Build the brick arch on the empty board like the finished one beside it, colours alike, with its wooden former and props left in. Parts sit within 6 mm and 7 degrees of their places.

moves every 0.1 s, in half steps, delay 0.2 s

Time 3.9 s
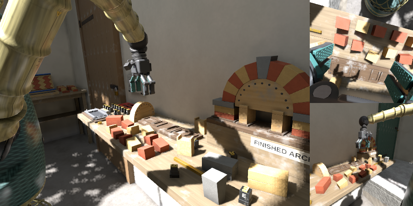C513 R483537465500600500447500585112e462451350

hold
B500500494
B500500481
B500500469
R499498496 B500500468
B500500479
R499500504
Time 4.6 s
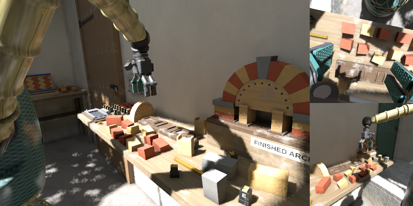C513 R486537453500600500453500588112e456451340

hold
hold
hold
hold
hold
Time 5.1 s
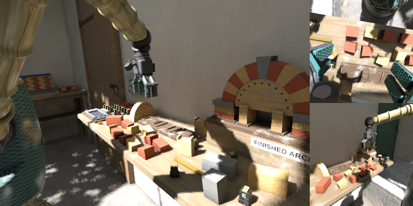C513 R486537451500600500454500589112e456451339

R498478501500498500500
R497458503500492500500
R491446514500480500500
R483450527500470500460e503498513
R476470540500464500500e513502526
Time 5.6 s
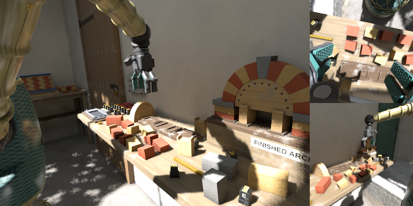C513 R486529453500600500447500585112e454450339

R470492549500462500500e516502537
R467510554500462500500e519504543
R469518552500462500500e521506544
R470524550500462500500e523508542
R470526549500462500500e525510543
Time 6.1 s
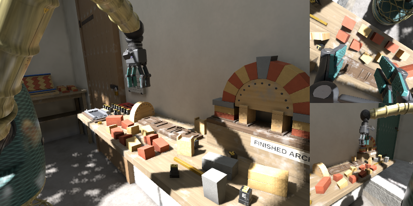C513 R478527466500600499421500561072e458451349

R470528549500462500500e525512543
R472530549502462500500
R473530547502462500500
R473530547500462500500
R470530549500462500500
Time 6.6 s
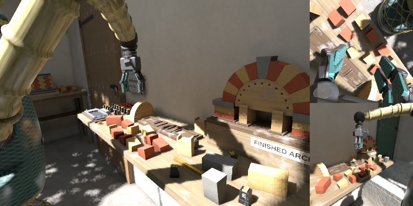C513 R471535479500600500404500529072e464453361

R470530549500462500500e524522547
R473530547502462500500
R473530545502464500500
R473528547500464500500
R470528549500462500500
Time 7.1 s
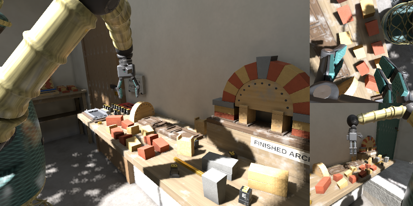C513 R463543491500600500400500493072e470458375

R470530549502462500500e519526552
R473530547502462500500e519530552
R473528547500462500500e514526553
R470528549500462500500e512524554
R470526549500462500500e510526554
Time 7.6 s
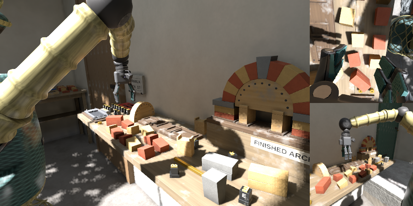C513 R455551505500600499409500458072e474464390

R471528547500462500500
R471528547502462500500
R468526548502462500500
R468526548500464500500e506530555
R468526548500464500500
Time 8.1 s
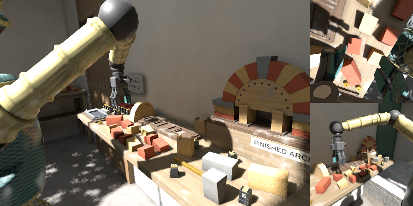C513 R447559518500600500431500428072e475471405

R469526546502462500500
R467526546502462500500
R467526546500462500500e500532553
R465528543500462500500e498534551
R467530537502464500500e498530545
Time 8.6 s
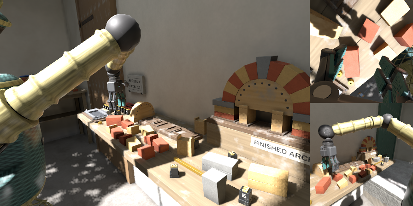C513 R438566531500600499461500408072e475479421

R468528530502470500500e497526538
R473524518500478500500e498520528
R479522512500484500500
R490512506
hold
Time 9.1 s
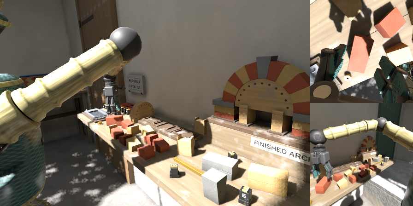C513 R431573538500600499486499401072e475486430

hold
R500514500500498500494
R502530500500496500500
R502538500
R500538500e507518506
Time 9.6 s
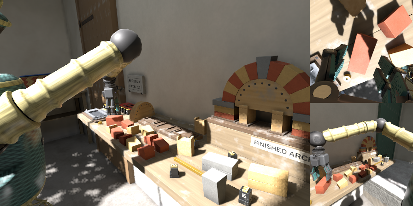C513 R430577538500600500488500401066e475488431

R498530500e507518506
R500520500
R500508500
hold
hold
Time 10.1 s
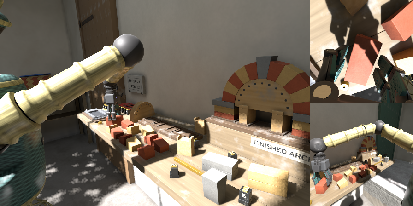C513 R431584538500600500488500401066e476491433

R500500500500500500470
hold
hold
R500500500
hold
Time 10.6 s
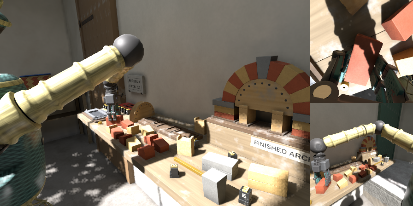C513 R431584538500600500488500401048e476491433

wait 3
R505482497
R512462493500502500500
R533450483500514500500e507476463
R556446472500526500500e512474447
R575458470500532500500e516478442
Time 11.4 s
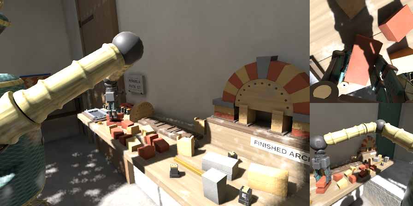C513 R434577536500600500483500401048e476488429

R583470470500536500500e517486446
R586486475500536500500e517494455
R588496482500536500500e513498462
R591504486500538500500e513504472
R590512492500536498500e513510480
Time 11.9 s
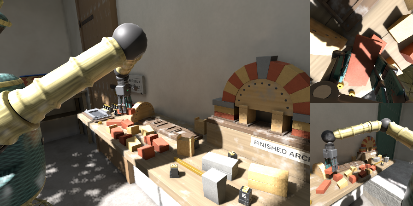C513 R456571529499600500452500412048e481485415

R588520500500536498500e510514492
R585528507500536500500e509520504
R574530515500532500500e507520514
R563528521500530498500e503520521
R542524522500522498500
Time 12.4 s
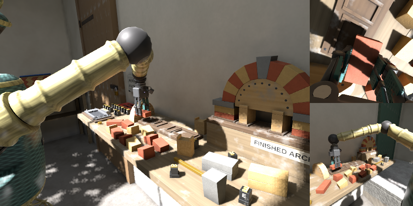C513 R480577530499600500426499433048e484489413

R524516520500514498500
R511506513
hold
hold
hold
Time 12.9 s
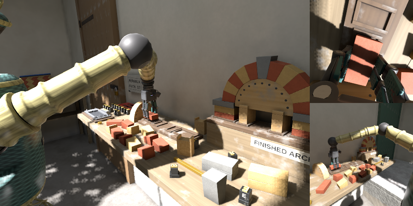C513 R487581534500600500418500442048e484492418

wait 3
R498496500
hold
R498498500
hold
hold
R500506500
R502514500498500500500
R501516502
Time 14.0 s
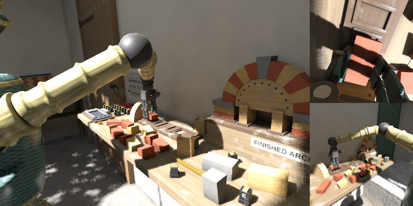C513 R487581534500600501418500442048e484492418

R501512502
R500510500
R500510498
hold
hold
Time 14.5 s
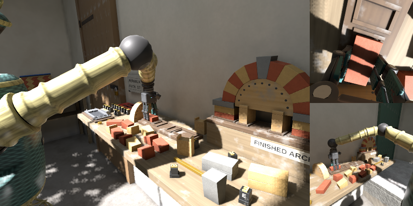C513 R487586534500600500418500442048e484494419

hold
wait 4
R500500498500500500514
hold
hold
hold
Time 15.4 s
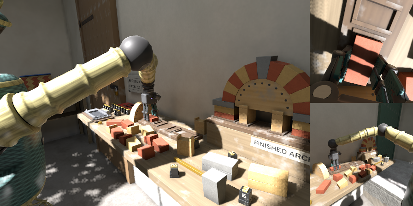C513 R487586534500600500418500442056e484494419

R496490501e500500498
R494472501e499494494
R479456495500492500510
R455444492500478500500
R432446490500470500500
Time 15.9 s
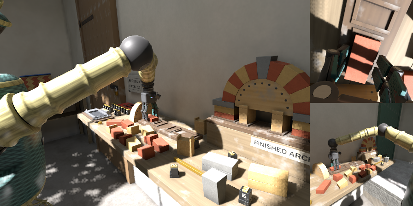C513 R486582534500600500419500442062e484492417

R420456492500466500500e490474491
R413470494500464500500e492484498
R410482498500464500500e490486506
R407490503500464502500e488490518
R407498509500464502500e488498526
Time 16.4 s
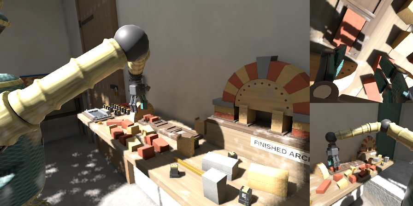C513 R466571531501600500440501420072e481485416

R410510516500464502500e487504536
R413520521500464500500e488510544
R418530524500466500500e487516548
R431536525500470502500e489522547
R446534518500474502500e493524539
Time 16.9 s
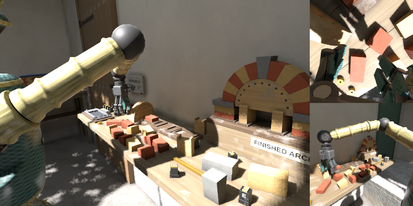C513 R442573535501600500471500404072e477486426

R463528508500482500500e497516524
R479518501500490500500
R490506498
R498500500
hold
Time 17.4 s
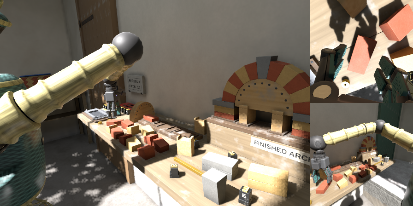C513 R431580538500600500488500401072e476489432

hold
R500516500500504500489
R500530500500508500500
R500538502
R500536502e506520508
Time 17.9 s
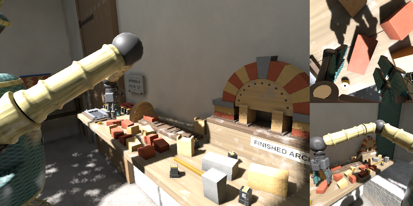C513 R431584538500600500485500401061e476490433

R500528500
R500520498502502500500
R500510500
R500502500500500500500
hold
